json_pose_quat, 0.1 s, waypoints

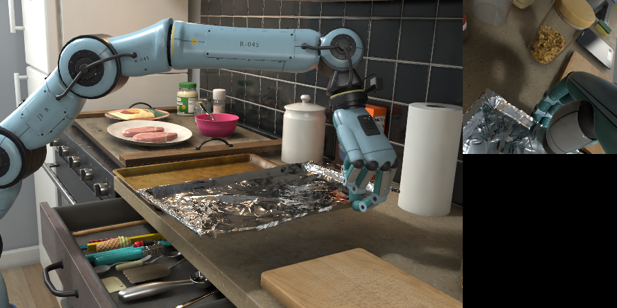R 880 -459 93, -1 26 -97, 4 -97 -26, 0, tips 19 51 145, 27 66 148, 7 67 147, -12 51 67, -26 50 60. Camera 245 -1101 395, 48 84 -25, 87 -49 3
{"arm": {"position": [0.880, -0.459, 0.093], "rotation": [0.130, -0.991, -0.020, 0.003], "gripper": 0.000, "thumb": [0.019, 0.051, 0.145], "index": [0.027, 0.066, 0.148], "middle": [0.007, 0.067, 0.147], "ring": [-0.012, 0.051, 0.067], "little": [-0.026, 0.050, 0.060]}}

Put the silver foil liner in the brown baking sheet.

{"arm": {"position": [0.891, -0.375, 0.094], "rotation": [0.130, -0.991, -0.016, 0.002], "thumb": [0.020, 0.061, 0.141], "index": [0.026, 0.060, 0.146], "middle": [0.007, 0.062, 0.145], "ring": [-0.012, 0.050, 0.067], "little": [-0.025, 0.049, 0.061]}}
